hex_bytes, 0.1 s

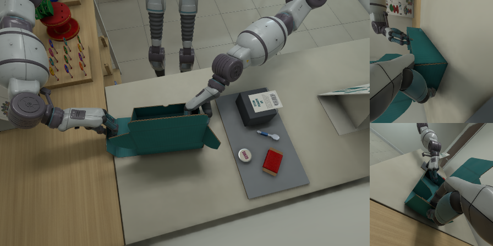R -247 750 292, 28 95 -10, 95 -27 13, 0, tips 22 50 151, 28 67 153, 6 68 153. L 89 787 317, 15 65 -75, 99 -5 15, 3, tips 20 -47 152, 28 -71 153, 5 -71 153. Base. Camera 1633, 4 92 40, 100 -4 0

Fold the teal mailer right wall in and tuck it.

7F685E7778807FB7FBFFF800800800800800800800800800800800800800800800FF9800800800800800800800800800800800800
